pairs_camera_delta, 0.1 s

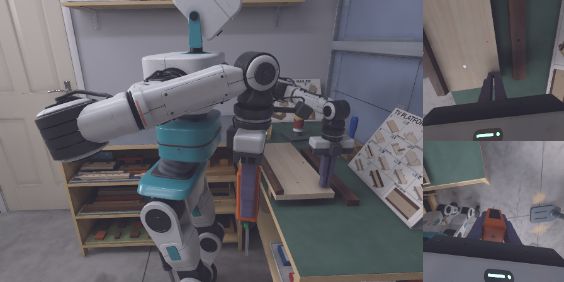R 75 125 529, 1 93 37, -26 35 -90, 42. L 392 145 910, 2 93 36, 100 -3 3, 6. Base. Camera 542, -2 -93 -36

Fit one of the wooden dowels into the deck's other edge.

R: position x=+0 y=-1 z=-1 grip=-10 | L: position x=-1 y=+1 z=+0 grip=+15 | base forward=+0 left=+0 turn_left=+0.0
